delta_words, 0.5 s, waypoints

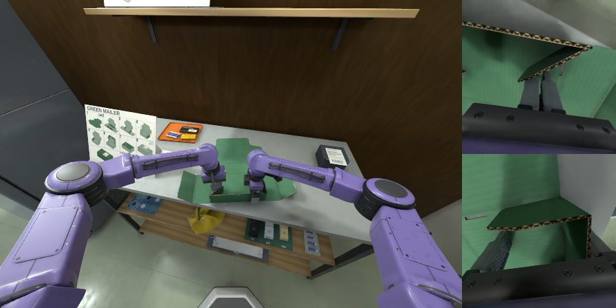R 99 610 384, 0 100 2, 2 2 -100, 94. L -56 593 398, 15 99 0, -99 15 -2, 8. Base. Head 0 44. Camera 624, 0 69 72, 100 0 0

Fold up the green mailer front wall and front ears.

R right 1 down 7 tipnear 1 open 1 L left 16 up 73 away 37 tipaway 2 cw 18 tipleft 5 open 20 B500500500
